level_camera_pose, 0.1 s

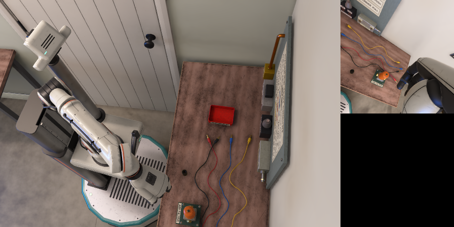R -236 1331 278, -34 94 0, 89 32 -34, 44, tips 22 19 176, 22 107 170, 9 62 106, -14 57 94, -30 55 84. Base. Camera 1739, -11 92 39, 99 11 0
R441833319466594500589532466044t500500500i500500500m500500500r500500500l500500500 B500500500

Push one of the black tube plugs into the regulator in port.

R450842323464593503587535465031t501510485i502490487
